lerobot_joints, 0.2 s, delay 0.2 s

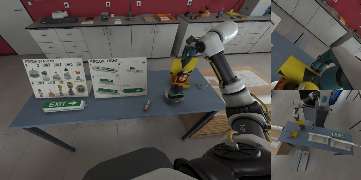R joints 29 58 111 49 -91 26, 489 -466 337, 9 -3 -100, 98 -18 9, 0, tips 14 39 124, 24 53 125, 7 53 125, -10 43 55, -22 42 51. Torso joints 433. Base. Camera 67 -29 674, 63 -19 -75, -30 -96 0
{"j1.pos": 28.7, "j2.pos": 58.3, "j3.pos": 111.4, "j4.pos": 48.6, "j5.pos": -90.8, "j6.pos": 25.6, "grip.pos": 0, "thumb_x.pos": 14.0, "thumb_y.pos": 39.3, "thumb_z.pos": 123.9, "index_x.pos": 24.3, "index_y.pos": 53.0, "index_z.pos": 124.7, "middle_x.pos": 7.5, "middle_y.pos": 52.5, "middle_z.pos": 125.5, "ring_x.pos": -10.4, "ring_y.pos": 42.9, "ring_z.pos": 55.4, "little_x.pos": -22.0, "little_y.pos": 41.6, "little_z.pos": 50.6, "t1.pos": 432.7, "forward.pos": 0.0, "left.pos": 0.0, "turn_left.pos": 0.0}

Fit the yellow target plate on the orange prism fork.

{"j1.pos": 28.7, "j2.pos": 58.3, "j3.pos": 111.4, "j4.pos": 48.7, "j5.pos": -90.8, "j6.pos": 25.5, "grip.pos": 21, "thumb_x.pos": 13.8, "thumb_y.pos": 27.9, "thumb_z.pos": 124.2, "index_x.pos": 25.5, "index_y.pos": 64.5, "index_z.pos": 124.8, "middle_x.pos": 6.0, "middle_y.pos": 65.2, "middle_z.pos": 124.8, "ring_x.pos": -10.4, "ring_y.pos": 41.4, "ring_z.pos": 59.5, "little_x.pos": -21.5, "little_y.pos": 40.2, "little_z.pos": 53.6, "t1.pos": 432.7, "forward.pos": 0.0, "left.pos": -0.1, "turn_left.pos": 0.0}
